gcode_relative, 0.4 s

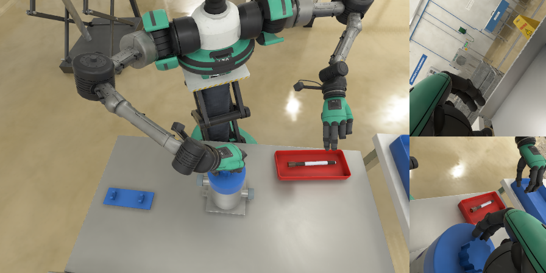R 501 -113 262, 0 0 -100, -27 96 -1, 54, tips 14 12 124, 24 81 125, 6 81 125, -10 41 60, -22 40 55. L 516 222 251, 58 0 -82, -68 56 -48, 32, tips 15 -23 125, 24 -70 125, 6 -70 125, -10 -40 66, -22 -39 59. Base. Camera 775 -201 870, -55 8 -83, 26 96 -8

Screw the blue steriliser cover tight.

T1 G91 G1 X2.2 Y-0.3 Z0.1 A0.1 B0.2 C47.9 S54.1
T1 M100 (ring) 0.1 0.3 0.6
T1 M100 (little) -0.5 0.2 0.6
T2 G91 G1 X0.0 Y0.0 Z0.0 A0.0 B0.0 C0.0 S32.2
